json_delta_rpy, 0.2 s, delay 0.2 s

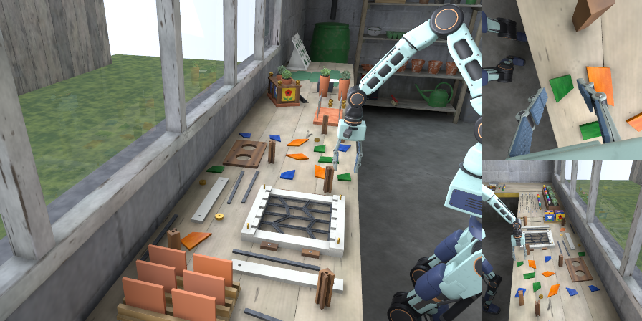R 474 22 59, 1 0 -100, 89 46 0, 65. Base. Camera -4 1308 708, 55 -71 -43, -79 -62 1

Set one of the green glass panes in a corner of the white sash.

{"arm": {"position": {"x": 0.8, "y": -1.3, "z": -9.6}}}
